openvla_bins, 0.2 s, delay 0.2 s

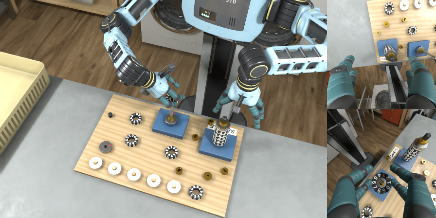R 39 -51 1170, 62 28 73, 31 77 -56, 35, tips 19 -25 131, 19 26 131, -19 28 131, -19 -28 131. L 227 11 1044, 0 59 81, -90 -36 26, 112, tips 19 66 131, 19 -66 131, -19 -66 131, -19 66 131. Camera 1111, 0 -59 -81

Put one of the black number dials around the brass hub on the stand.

128 135 137 128 128 128 111 128 127 128 128 129 128 128 130 129 128 126 129 128 128 128 128 128 128 255 128 128 128 128 128 128 128 128 128 128 128 128
